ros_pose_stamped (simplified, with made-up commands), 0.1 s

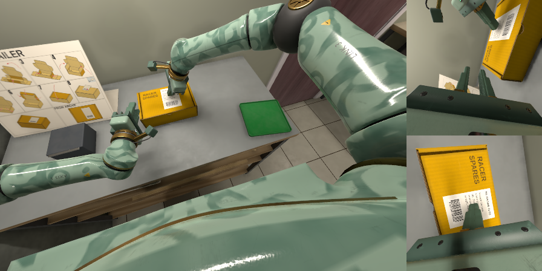R 609 -16 94, 27 34 -90, 96 1 29, 0. L 514 119 148, 97 -18 -18, -18 1 -98, 22. Base. Camera 139 -19 545, 45 -14 -88, -30 -96 0
right_pose: {position: {x: 0.6086, y: -0.0162, z: 0.0942}, orientation: {x: -0.667, y: -0.711, z: -0.221, w: 0.020}}
right_gripper: {position: 0.0000}
left_pose: {position: {x: 0.5135, y: 0.1186, z: 0.1481}, orientation: {x: -0.499, y: 0.584, z: -0.498, w: 0.402}}
left_gripper: {position: 0.0217}
base: {forward: 0.0000, left: 0.0000, turn_left: 0.000}

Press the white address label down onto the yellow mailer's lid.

right_pose: {position: {x: 0.5965, y: -0.0167, z: 0.0842}, orientation: {x: -0.667, y: -0.711, z: -0.220, w: 0.021}}
right_gripper: {position: 0.0003}
left_pose: {position: {x: 0.5133, y: 0.1182, z: 0.1479}, orientation: {x: -0.499, y: 0.584, z: -0.498, w: 0.402}}
